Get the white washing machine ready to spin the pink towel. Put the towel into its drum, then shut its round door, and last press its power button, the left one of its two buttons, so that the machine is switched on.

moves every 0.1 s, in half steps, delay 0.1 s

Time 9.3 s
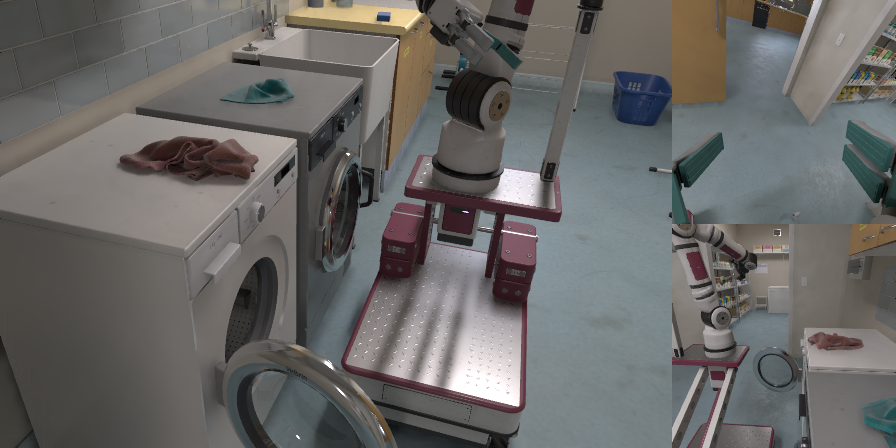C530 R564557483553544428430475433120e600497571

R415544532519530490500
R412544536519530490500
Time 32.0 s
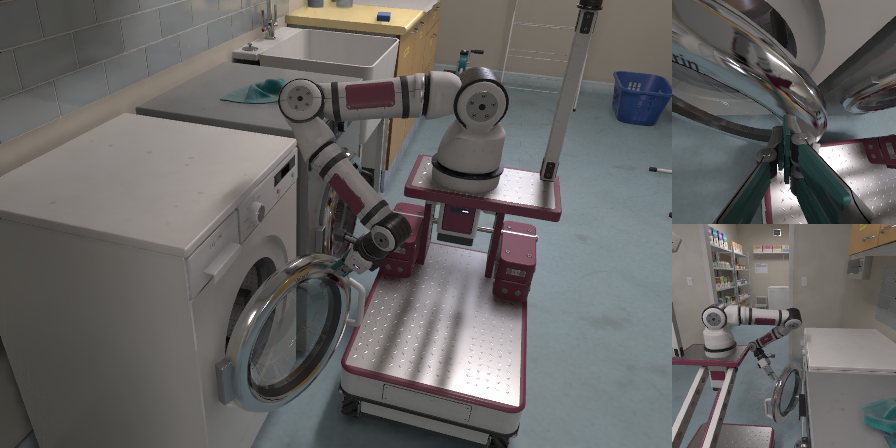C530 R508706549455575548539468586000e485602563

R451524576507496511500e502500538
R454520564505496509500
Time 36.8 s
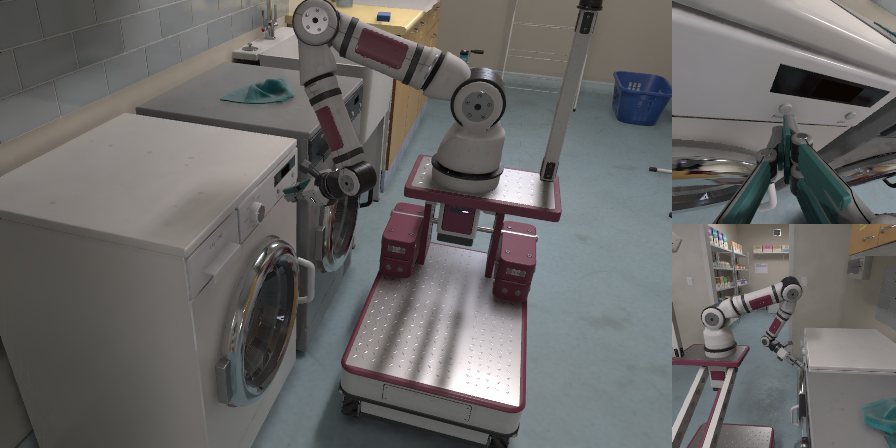C530 R476669575434550557544465582000e492560574

R491498505
R491498505
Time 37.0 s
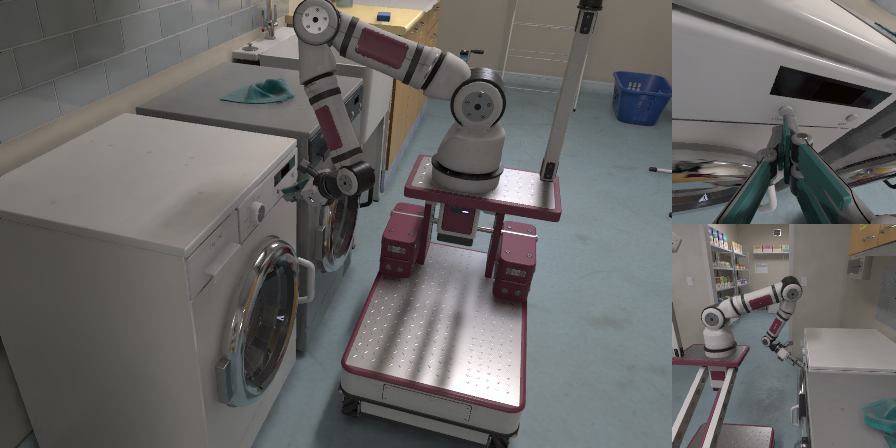C530 R475669576434550556544465583000e492560574

R492498503
R490496503
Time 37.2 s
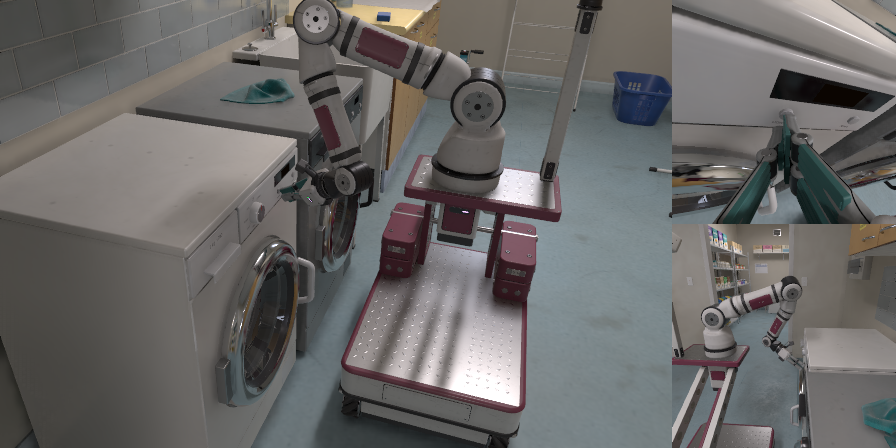C530 R474669576435550556544465583000e492560574

R489496505
R486496505500500502500
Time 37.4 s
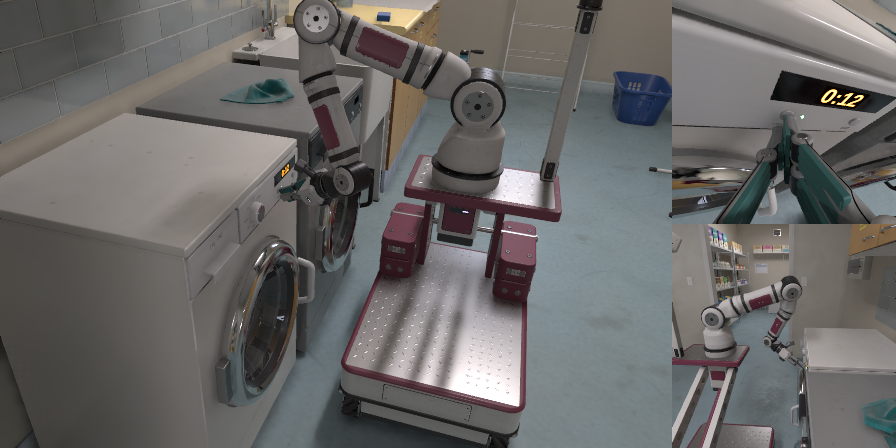C530 R474669576435550557544464582000e492559574

R502496500
hold
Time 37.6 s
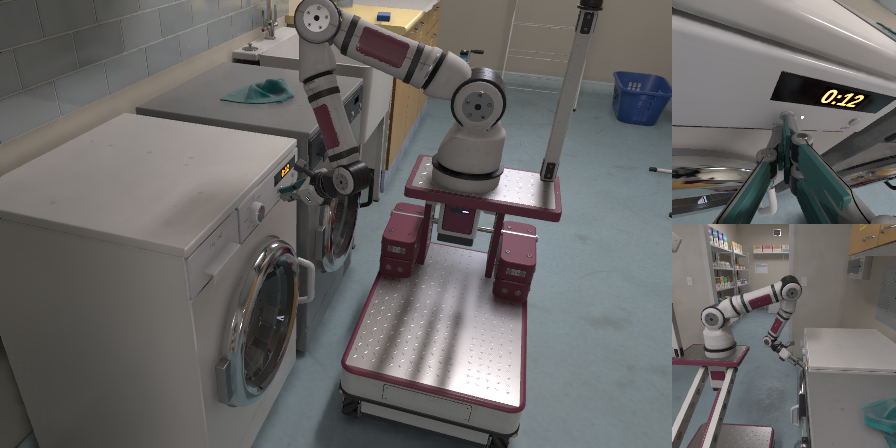C530 R474669576435550557544465582000e492560574

R500498502
hold
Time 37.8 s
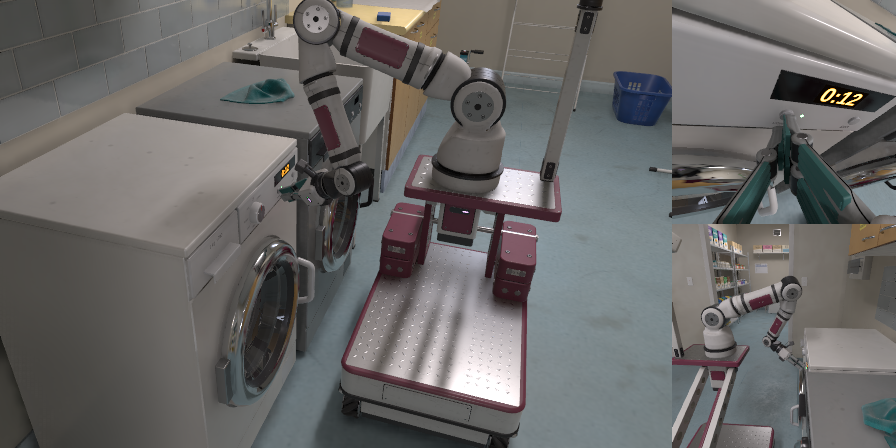C530 R474669576434550557544465582000e492560574

hold
hold
R516496498
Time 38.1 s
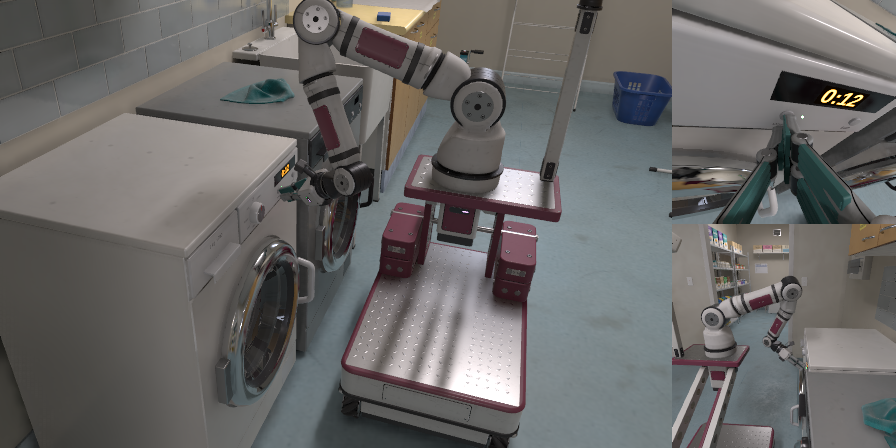C530 R474669576434550557544465582000e492560574

R533496487500500500540
R546492458500500500540
